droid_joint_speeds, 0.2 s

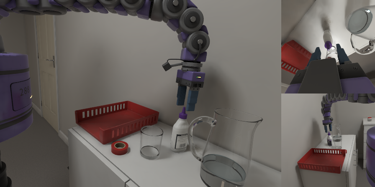R joints -5 28 12 3 -3 27 -19, 716 -154 983, -1 0 -100, 0 -100 0, 54. Torso joints 213. Camera 400 -610 1134, 29 93 -23, 96 -28 8

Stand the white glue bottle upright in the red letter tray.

[0.02, 0.06, -0.01, 0.01, 0.08, -0.07, -0.01, 0.46, 0.000]
